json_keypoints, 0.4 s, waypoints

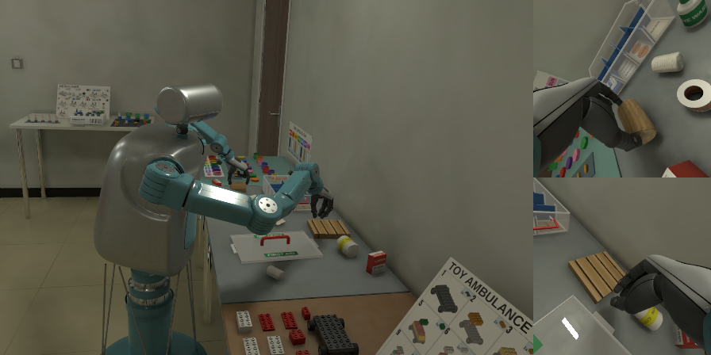R 600 116 892, -9 17 -98, 88 48 0, 8, tips 15 35 124, 21 58 126, 4 59 125. L 274 595 840, -4 20 -98, -99 -17 0, 44, tips 15 -6 124, 16 -87 125, 6 -44 69. Base. Camera 376 -1345 1482, 2 95 -30, 100 0 7
{"right": {"points": [610.9, 96.3, 1010.3, 587.9, 109.7, 892.5, 612.8, 123.1, 892.5], "thumb": [15.4, 35.2, 124.4], "index": [21.1, 58.2, 125.7], "middle": [4.3, 58.7, 125.4]}, "left": {"points": [278.0, 570.9, 957.3, 241.9, 589.5, 839.9, 305.1, 600.4, 839.8], "thumb": [15.4, -6.2, 124.4], "index": [15.6, -86.8, 125.4], "middle": [5.9, -43.9, 68.8]}, "base": [0.0, 0.0, 0.000]}

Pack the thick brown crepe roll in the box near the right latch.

{"right": {"points": [610.9, 96.0, 1010.4, 588.0, 109.5, 892.6, 612.6, 122.8, 892.6], "thumb": [14.9, 35.5, 124.8], "middle": [4.2, 58.7, 125.0]}, "left": {"points": [319.3, 552.7, 1017.3, 290.9, 572.7, 900.0, 338.6, 581.2, 899.9], "thumb": [15.4, -9.8, 124.5], "index": [15.5, -81.7, 125.3], "middle": [5.9, -43.9, 68.9]}, "base": [0.0, 0.2, 0.000]}
